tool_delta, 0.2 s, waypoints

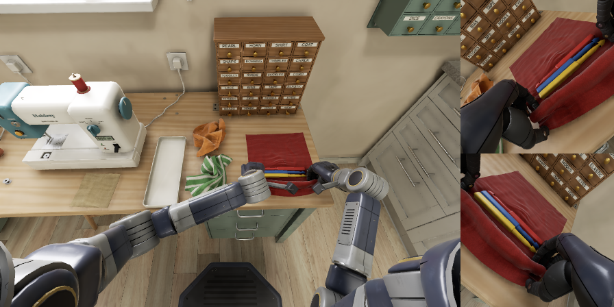R 299 663 331, 0 100 -1, -19 1 98, 30, tips 15 24 124, 21 69 125, 4 70 125, -12 67 122, -28 69 110. L 91 663 330, 0 100 0, -15 0 -99, 19, tips 15 -23 124, 15 -70 125, 7 -44 74, -10 -40 66, -22 -39 59. Base. Head 0 55. Camera 904, 0 82 57, 100 0 0

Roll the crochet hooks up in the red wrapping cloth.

R500500503501500500478t501518495i500492498m500495499r500497500l500498500 L499500504500500500481t502481496i502517496m500500497r500500497l501500497 B500500500
